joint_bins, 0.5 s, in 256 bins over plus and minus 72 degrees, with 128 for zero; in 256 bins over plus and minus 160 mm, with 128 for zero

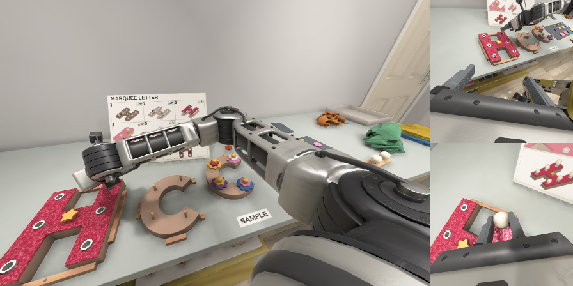R joints 87 26 -93 100 -139 71 77, 573 -43 79, 73 9 -68, 12 -99 0, 31. L joints 5 58 40 117 -66 97 -30, 348 326 221, 41 -72 -56, -87 -50 0, 110. Torso joints 287. Base. Head -44 32. Camera 105 -62 403, 61 -59 -52, -70 -72 0

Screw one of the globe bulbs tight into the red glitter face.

126 128 127 128 126 127 129 67 128 128 128 128 128 128 128 255 128 128 128 128 128 128
